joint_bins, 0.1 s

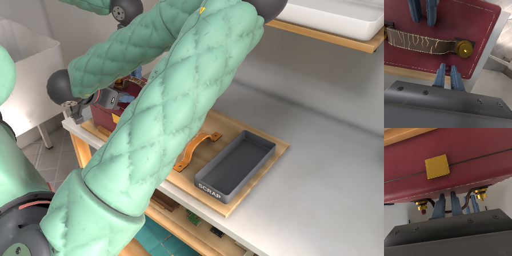R joints 129 3 -103 138 -117 89 -48, 466 163 152, 82 13 -56, -15 99 0, 14. L joints 139 55 -124 131 115 -81 74, 548 238 163, 0 0 -100, -15 99 0, 14. Torso joints 474. Camera 61 -595 708, 51 59 -63, 75 -66 -1

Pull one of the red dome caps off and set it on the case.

128 128 128 128 128 128 128 33 127 128 128 129 127 129 129 0 128
